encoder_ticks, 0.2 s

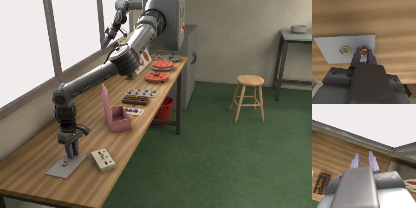R joints 90 67 -85 136 -75 -25 130, 458 -251 293, 55 10 -83, 38 -91 15, 28. L joints 4 79 -30 78 -63 -5 59, 316 632 22, 0 0 -100, -36 -93 0, 22. Torso joints 495. Base. Camera -247 1640 767, 17 -89 -42, -98 -18 -1
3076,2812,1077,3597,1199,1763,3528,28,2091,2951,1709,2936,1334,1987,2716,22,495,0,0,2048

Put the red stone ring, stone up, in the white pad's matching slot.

3076,2812,1077,3597,1199,1763,3528,28,2112,2960,1678,2940,1342,2001,2468,16,495,0,0,2048
